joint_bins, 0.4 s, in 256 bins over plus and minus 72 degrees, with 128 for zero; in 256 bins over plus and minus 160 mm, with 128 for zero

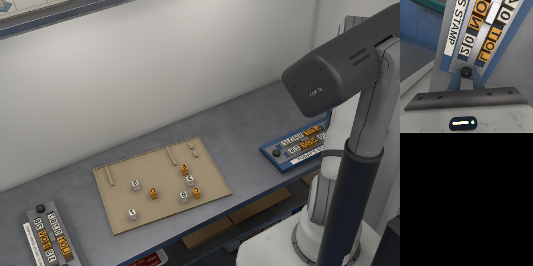R joints 46 53 92 0 35 19, 470 -420 45, 0 0 -100, 90 43 0, 25. Torso joints 587. Base. Camera -361 558 1159, 64 -34 -68, -50 -86 -4

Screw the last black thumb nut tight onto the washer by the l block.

128 128 128 128 129 213 0 128 128 128 128
